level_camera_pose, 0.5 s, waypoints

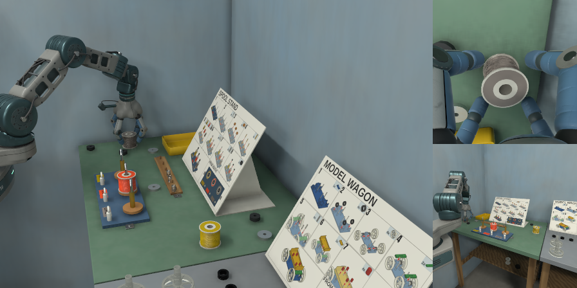R -345 698 1749, -5 99 12, 47 -8 88, 76, tips 0 -47 157, 47 0 157, 0 47 157, -47 0 157. Base. Camera 1544, 0 39 92, 100 0 0
R414675687495599512547492588076t500500500i500500500m500500500r500500500 B500500500

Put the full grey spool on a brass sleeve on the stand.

R414675687500600500546500589076
